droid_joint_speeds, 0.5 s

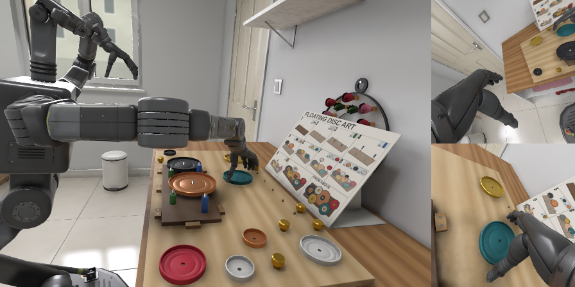R joints 107 47 -110 85 93 -41 9, 618 -227 32, 2 2 -100, 87 49 3, 96, tips 15 -27 115, 21 121 114, 4 120 116, -12 120 113, -29 117 92. L joints 149 65 -73 124 -66 110 -115, 281 249 348, 0 0 -100, -100 0 0, 96, tips 15 12 123, 21 -106 124, 4 -106 125, -13 -107 122, -28 -104 102. Torso joints 218. Base. Camera 158 -883 372, 46 84 -27, 89 -46 7

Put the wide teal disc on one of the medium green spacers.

[-0.01, 0.00, 0.00, 0.00, -0.01, 0.01, 0.00, 0.00, 0.000, 0.004, 0.003, 0.000, -0.002, 0.002, 0.000, -0.002, 0.001, 0.000, 0.000, 0.000, 0.000, 0.000, 0.000, 0.00, 0.00, 0.00, 0.00, 0.00, 0.00, 0.00, 0.00, 0.000, 0.000, 0.000, 0.000, 0.000, 0.000, 0.000, 0.000, 0.000, 0.000, 0.000, 0.000, 0.000, 0.000, 0.000, 0.000, 0.000, 0.000, 0.000]
